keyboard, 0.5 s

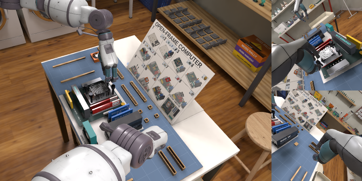R 99 744 385, 0 100 1, 73 0 68, 8, tips 21 38 153, 23 79 155, 8 55 93. L -65 815 804, 0 100 0, -46 -1 89, 25, tips 22 -35 153, 34 -81 154, 9 -80 154. Camera 926, 6 75 66, 100 -8 0

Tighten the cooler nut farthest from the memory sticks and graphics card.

R> x1 L> a1 f2 s1 q34 x1
